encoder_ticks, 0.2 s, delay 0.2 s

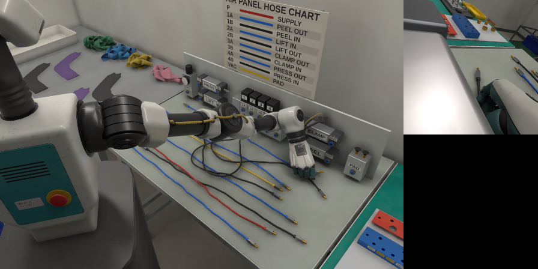R joints 35 51 12 10 -88 150, 144 -755 -7, -6 -25 -97, -98 22 0, 0, tips 18 39 102, 19 56 102, 7 44 71, -10 40 63, -21 40 56. Torso joints 358. Base. Camera -573 -279 854, 77 -11 -63, -19 -98 -7
2452,2623,2183,2165,1048,3753,0,18,39,102,19,56,102,7,44,71,-10,40,63,-21,40,56,358,0,0,2048

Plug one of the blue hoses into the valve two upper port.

2340,2639,2334,2254,976,3793,0,21,56,93,23,39,95,7,44,66,-10,40,59,-21,40,54,359,0,0,2048
